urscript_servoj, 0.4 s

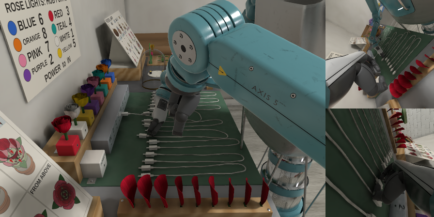R joints 18 32 -36 97 55 -47 -72, 458 -147 1, 46 -2 -89, 5 100 0, 8, tips 18 31 106, 18 63 108, 6 43 74. L joints 40 67 -29 130 94 -71 -44, 378 220 259, 25 0 -97, 0 100 0, 8, tips 17 -30 106, 18 -63 108, 6 -44 74. Torso joints 329. Base. Camera 388 608 512, 3 -88 -48, -100 -1 -3
servoj([0.3225, 0.5667, -0.6264, 1.6898, 0.9520, -0.8255, -1.2495]) # right
rq_move(235) # right
set_thumb([0.018, 0.031, 0.106]) # right
set_index([0.018, 0.063, 0.108]) # right
set_middle([0.006, 0.043, 0.074]) # right
servoj([0.6947, 1.1705, -0.4996, 2.2720, 1.6332, -1.2312, -0.7734]) # left
rq_move(233) # left
set_thumb([0.017, -0.030, 0.106]) # left
set_index([0.018, -0.063, 0.108]) # left
set_middle([0.006, -0.044, 0.074]) # left
set_torso([0.329])
set_base([0.000, 0.000, 0.0000])

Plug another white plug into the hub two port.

servoj([0.3214, 0.5665, -0.6263, 1.6902, 0.9512, -0.8244, -1.2495]) # right
rq_move(254) # right
set_thumb([0.018, 0.036, 0.106]) # right
set_index([0.019, 0.057, 0.108]) # right
set_middle([0.006, 0.044, 0.074]) # right
rq_move(232) # left
set_thumb([0.018, -0.029, 0.107]) # left
set_index([0.017, -0.063, 0.108]) # left
set_middle([0.006, -0.043, 0.074]) # left
set_base([0.000, 0.000, 0.0004])
